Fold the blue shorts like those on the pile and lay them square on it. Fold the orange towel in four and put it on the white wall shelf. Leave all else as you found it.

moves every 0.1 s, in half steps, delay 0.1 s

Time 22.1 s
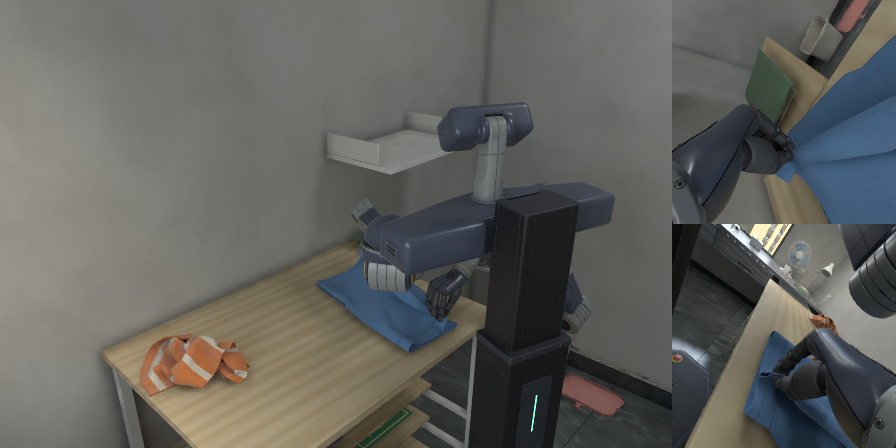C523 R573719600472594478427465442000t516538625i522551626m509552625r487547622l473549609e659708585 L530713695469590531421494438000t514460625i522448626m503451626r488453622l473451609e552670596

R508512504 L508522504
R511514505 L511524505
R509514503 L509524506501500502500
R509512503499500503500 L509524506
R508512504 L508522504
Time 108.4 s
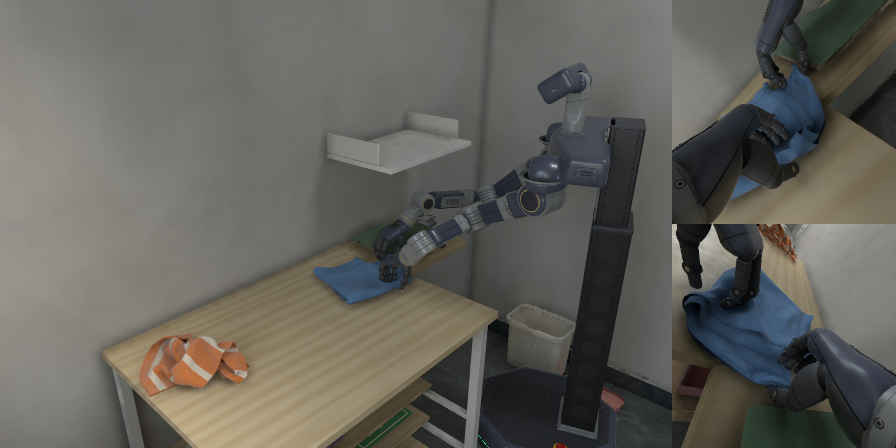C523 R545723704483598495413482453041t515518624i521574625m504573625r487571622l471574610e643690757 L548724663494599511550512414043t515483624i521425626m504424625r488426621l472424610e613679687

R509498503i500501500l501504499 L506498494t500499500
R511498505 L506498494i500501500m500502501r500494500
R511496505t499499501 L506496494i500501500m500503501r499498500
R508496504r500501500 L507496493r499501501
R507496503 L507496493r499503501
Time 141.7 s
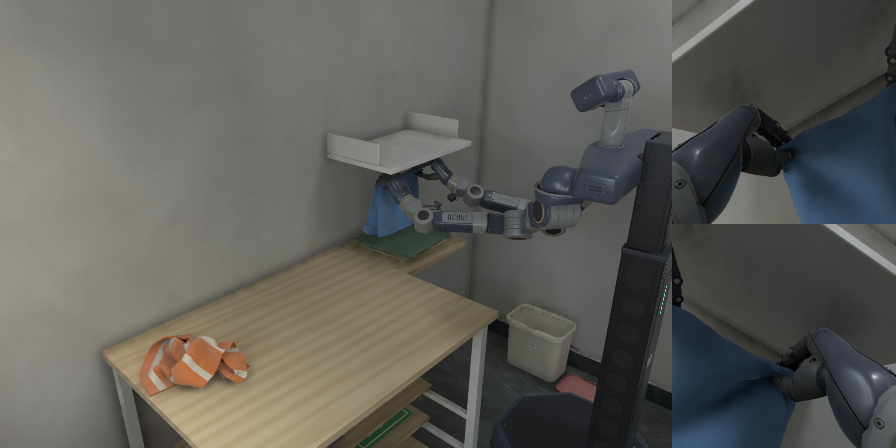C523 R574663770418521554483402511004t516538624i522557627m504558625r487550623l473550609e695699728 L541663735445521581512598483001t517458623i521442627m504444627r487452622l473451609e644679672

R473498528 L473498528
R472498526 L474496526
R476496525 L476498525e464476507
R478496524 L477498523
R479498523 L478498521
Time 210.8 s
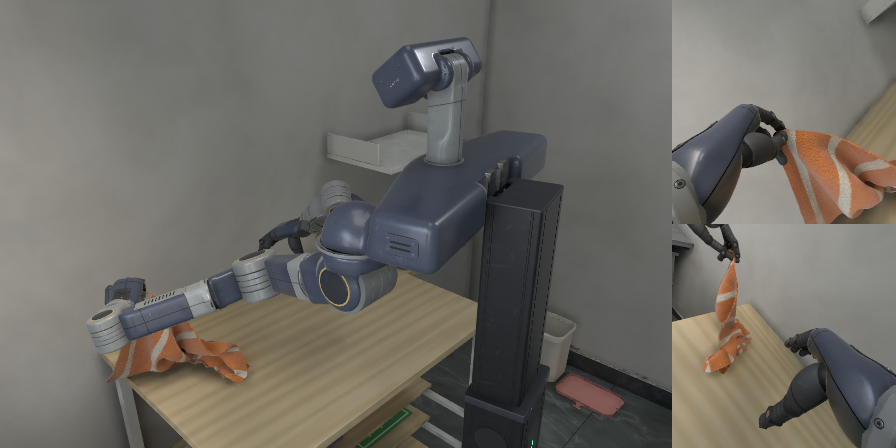C523 R467655564484599507411483542096t515487623i521606624m504606625r488607621l472604602e546659587 L386665536488574566513567427000t520432615i520422625m505463619r487441621l472440610e463631505

hold
hold
L503496498
R506498501498500501500 L504492499
R514502507493498504500 L509482503
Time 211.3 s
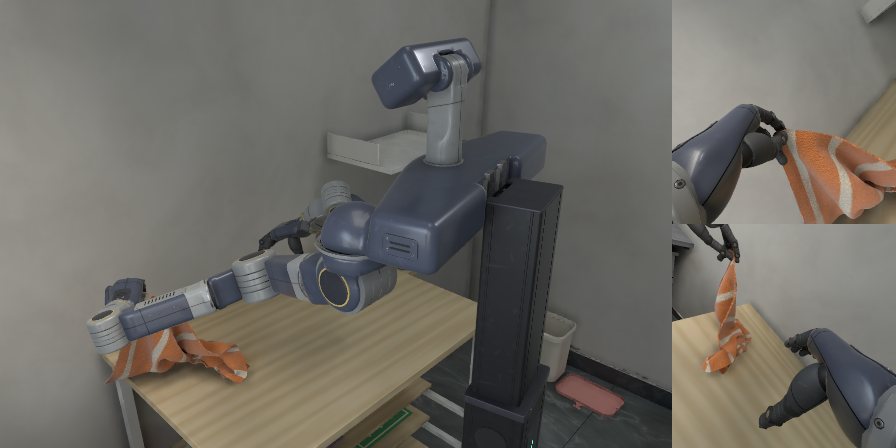C523 R467655564484598507411483542096t515487623i521606624m504606625r488607621l472604602e546659587 L386665536488574566513567427000t520432615i520422625m505463619r487441621l472440610e463631505

R523504513490494507500 L515472509
R528504517489494509500 L519466511
R529504519488494510500 L520462513
R528506517486492512500 L520460513
R529508519483492511500 L520458513503502501500
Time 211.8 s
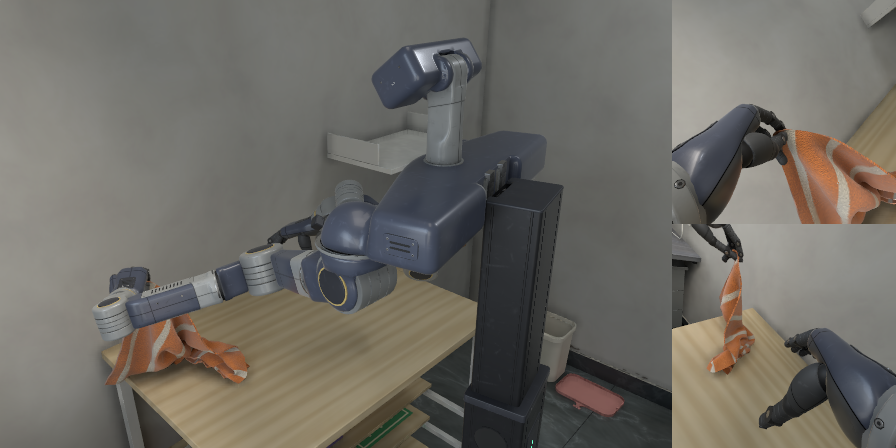C523 R473656568477597496410480539096t515487623i521606624m504606625r488607621l472604602e562667581 L390657539488574566513567427000t520432615i520422625m505463619r487441621l472440610e467628510

R532508520482492512500 L523456513e516476521
R533508521483492514500 L524454515
R534508523483492514500 L525452517
R534510523480490513500 L527450516
R534510523480490513500 L527448516
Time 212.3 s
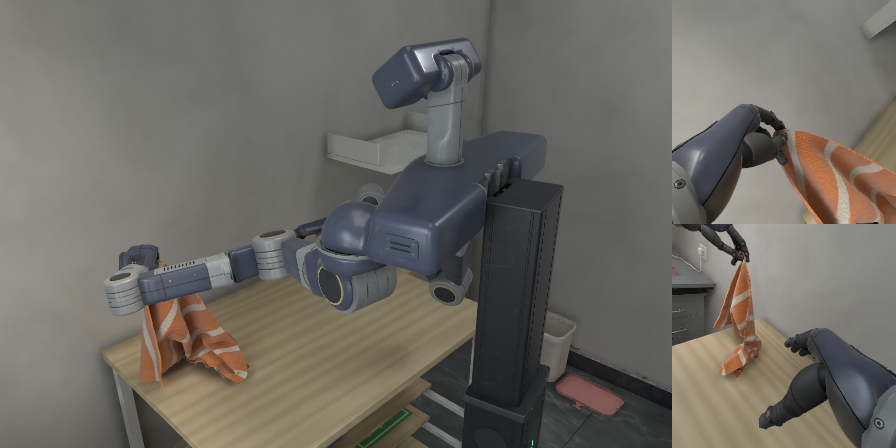C523 R480659573466591478410475536096t515487623i521606624m504606625r488607621l472604602e575675563 L396645544488573567513568428000t520432615i520422625m505463619r487442621l472440610e473622516

R533510524479490516500 L528448517
R531512522479490516500 L529446519503500501500e525472520
R531512522479490516500e506504470 L531446518
R529512522477490515500e506502484 L531444518
R526512521477494515500 L532442520
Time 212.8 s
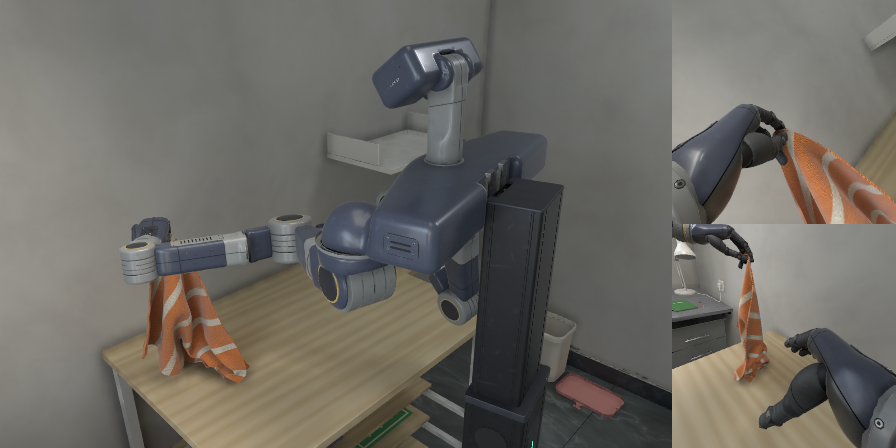C523 R488661579456579457411468533096t515487623i521606624m504606625r488607621l472604602e577678551 L404631549488573568513569428000t520432615i520422625m505463619r487442621l472440610e481616521

R525510520480504513500 L533440521
R524510518481514510500 L534442519503500501500
R524512518482520509500 L534442519e530472514
R523512516482522509500 L534442519e529468512
R523512516481522508500 L535442520e531472511
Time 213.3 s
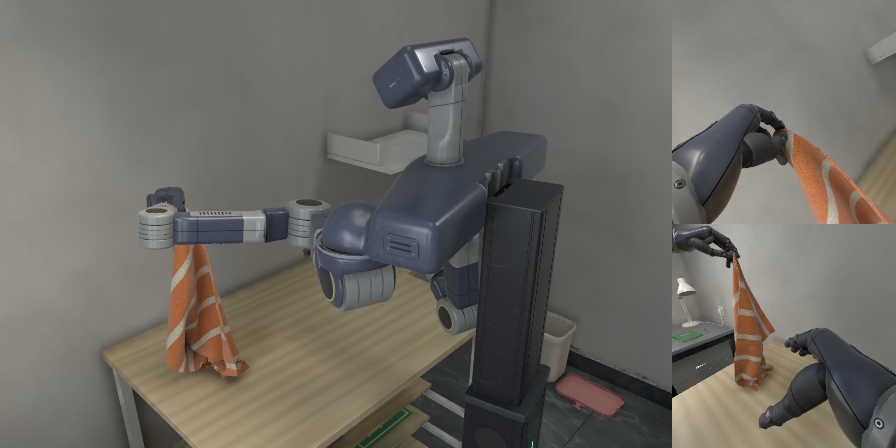C523 R494664585442563448419465548096t515487623i521606624m504606625r488607621l472604602e571679537 L413615555488572568512569429000t520432615i520422625m505463619r487442621l472440610e490608525

R523510516481522508500 L535442520503502501500e533474510
R522510515481524508500 L535442520
R520512513481524508500e473492458 L534442519503500501500
R520512513481522508500e480494465 L534446519
R519510511481520508500e476492468 L535446520503500501500
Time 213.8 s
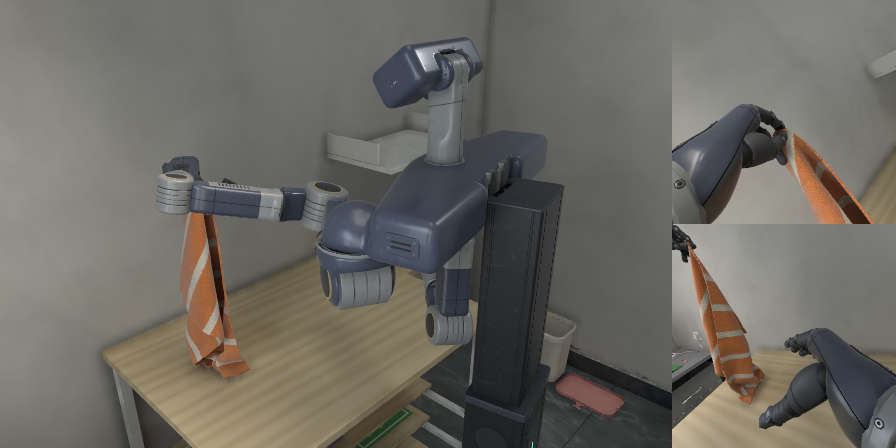C523 R499667590427549452435471570096t515487623i521606624m504606625r488607621l472604602e562677524 L422600561488571570512571430000t520432615i520422625m505463619r487442621l472440610e498602527

R519508511481522508500e475488469 L535446520504500499500
R517508511484522508500e482488469 L534446519
R515508509484520508500e486490471 L533448517503500501500
R514510507483520507500 L533450517
R513510508483520507500 L533452517503500501500
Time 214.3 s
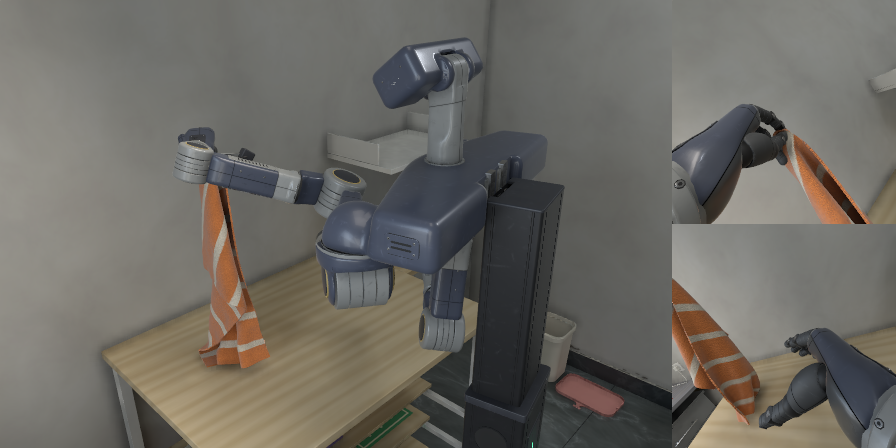C523 R503669593415535461452480586096t515487623i521606624m504606625r488607621l472604602e556674516 L431586567488569571512572432000t520432615i520422625m505463619r487442621l472440610e506596528

R512508507486518507500 L532454515503500501500
R509506503486518507500 L529456515503500501500e514496500
R511506502487518506500 L528458513e506508501
R508506502487516506500e495488477 L528462513e510502501
R506506501487514506500 L525464512503500501500e512496500
